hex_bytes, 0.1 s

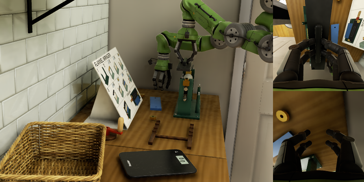R 157 494 1928, 0 100 0, 53 0 85, 42, tips 18 -29 146, 18 28 147, -18 29 146, -18 -29 146. L 237 301 1683, -2 100 -1, -98 -1 19, 9, tips 19 12 146, 18 -13 146, -18 -13 146, -18 12 146. Base. Camera 1442, 1 26 96, 100 -5 0

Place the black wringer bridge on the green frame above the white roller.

800800800800800800ABE8008008008008008008008008008008008007CA7D481A800800800FFF800800800800800800800800800800800800800800800
